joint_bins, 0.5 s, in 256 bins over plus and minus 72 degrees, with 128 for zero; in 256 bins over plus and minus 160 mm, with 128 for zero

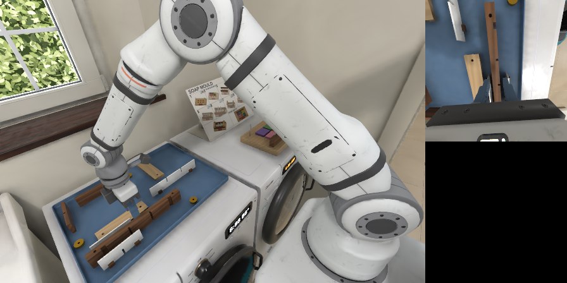R joints -30 38 99 0 44 118, 541 276 951, -1 -1 -100, -100 -4 1, 30. Torso joints 559. Base. Camera 78 351 1424, 61 -57 -54, -71 -70 -7

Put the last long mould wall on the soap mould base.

128 130 128 128 126 128 69 128 128 128 128
